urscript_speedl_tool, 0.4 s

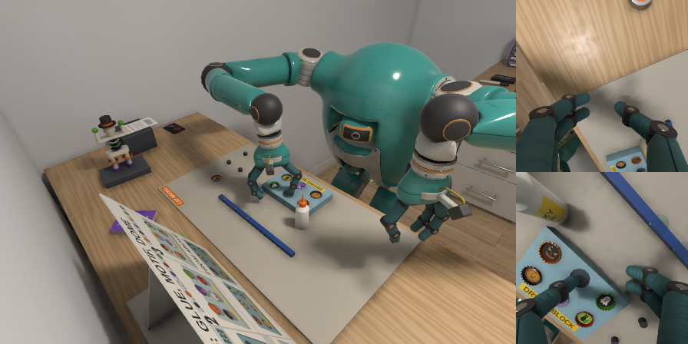R 20 522 621, 7 100 -6, -100 7 3, 64, tips 0 -41 141, 12 40 142, -12 40 142. L 260 440 390, 0 100 0, -97 0 -25, 34, tips 0 26 146, 12 -25 147, -12 -25 147. Base. Camera 557, -3 59 81, 100 5 0

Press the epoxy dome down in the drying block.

speedl(in_tool([-0.001, -0.001, 0.006, 0.00, 0.00, 0.00]), a=5) # right
rq_move(125) # right
set_thumb([0.000, 0.000, 0.000]) # right
set_index([0.000, 0.000, 0.000]) # right
set_middle([0.000, 0.000, 0.000]) # right
speedl(in_tool([0.000, 0.000, 0.000, 0.00, 0.00, 0.00]), a=5) # left
rq_move(185) # left
set_thumb([0.000, 0.000, 0.000]) # left
set_index([0.000, 0.000, 0.000]) # left
set_middle([0.000, 0.000, 0.000]) # left
set_base([0.000, 0.000, 0.000])
